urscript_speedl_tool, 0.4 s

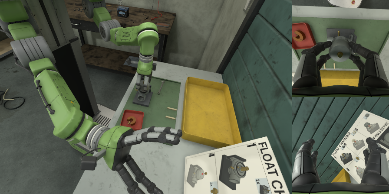R 57 298 86, 89 -11 -44, -18 80 -57, 126, tips 18 -74 147, 18 74 147, -18 74 147, -18 -74 147. L 22 474 538, 0 100 0, 24 0 97, 40, tips 19 27 146, 18 -29 146, -18 -29 146, -18 28 146. Base. Camera 591, 5 72 69, 100 -7 0

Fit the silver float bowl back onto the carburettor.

speedl(in_tool([0.000, 0.000, 0.000, 0.00, 0.00, 0.00]), a=5) # right
rq_move(0) # right
set_thumb([0.000, 0.000, 0.000]) # right
set_index([0.000, 0.000, 0.000]) # right
set_middle([0.000, 0.000, 0.000]) # right
set_ring([0.000, 0.000, 0.000]) # right
speedl(in_tool([0.001, 0.000, 0.011, 0.00, 0.00, 0.00]), a=5) # left
rq_move(204) # left
set_thumb([0.000, 0.000, 0.000]) # left
set_index([0.003, 0.002, -0.001]) # left
set_middle([0.003, 0.000, -0.001]) # left
set_ring([0.003, 0.002, 0.000]) # left
set_base([0.000, 0.000, 0.000])
